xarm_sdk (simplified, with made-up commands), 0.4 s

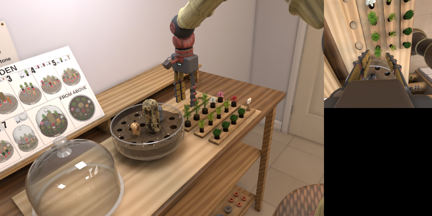R 526 -424 146, 0 1 -100, -90 44 0, 52. Camera 223 422 644, 38 -77 -51, -92 -39 -9
arm.set_servo_cartesian([525.9, -424.4, 145.9, 179.7, 0.3, -116.4])
arm.set_gripper_position(333)

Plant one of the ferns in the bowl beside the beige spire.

arm.set_servo_cartesian([526.8, -424.5, 100.6, 179.7, 0.3, -116.4])
